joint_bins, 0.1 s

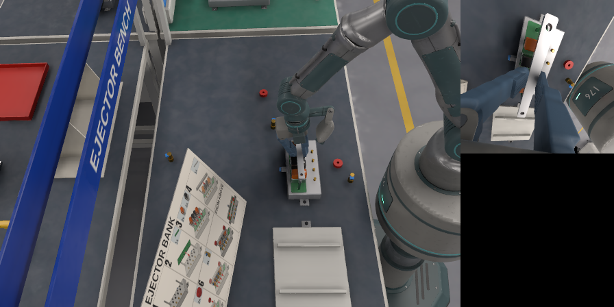R joints 3 27 124 -3 39 -100, 427 -29 122, -17 -2 -98, -97 -16 17, 17. Torso joints 269. Base. Camera 442 728 1227, 15 -54 -83, -98 -18 -6

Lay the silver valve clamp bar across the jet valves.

128 128 128 128 128 128 23 128 128 128 128
